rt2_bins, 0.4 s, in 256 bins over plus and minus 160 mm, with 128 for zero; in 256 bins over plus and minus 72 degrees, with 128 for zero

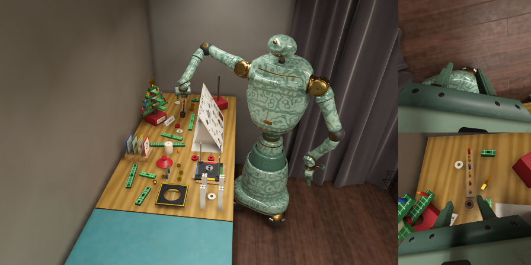R 157 -672 958, -43 -40 -81, -67 74 -1, 55. L 27 337 498, -5 19 -98, 100 2 -4, 54. Base. Camera 1735 454 1954, -70 -43 -56, -53 85 0

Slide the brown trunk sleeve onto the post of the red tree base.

0 124 127 83 121 137 104 128 128 128 128 128 128 128 130 128 128 128
